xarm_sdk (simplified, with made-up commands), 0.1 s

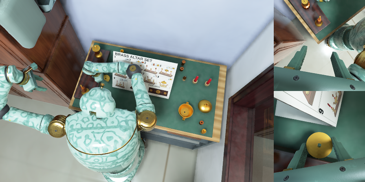R 508 24 68, 4 -34 -94, -99 -12 0, 57. L 342 312 410, 13 -29 -95, -92 -39 -1, 58. Base. Camera -115 -197 1444, 35 0 -94, -6 -100 -2
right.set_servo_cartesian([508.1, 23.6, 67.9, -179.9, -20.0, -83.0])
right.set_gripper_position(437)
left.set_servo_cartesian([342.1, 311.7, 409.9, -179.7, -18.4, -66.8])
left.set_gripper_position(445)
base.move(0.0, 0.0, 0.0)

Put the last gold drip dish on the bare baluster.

right.set_servo_cartesian([500.2, 35.5, 104.4, -180.0, -20.0, -74.4])
right.set_gripper_position(360)
left.set_servo_cartesian([341.9, 311.4, 410.0, -179.7, -18.4, -66.9])
base.move(0.0, 0.1, 0.0)
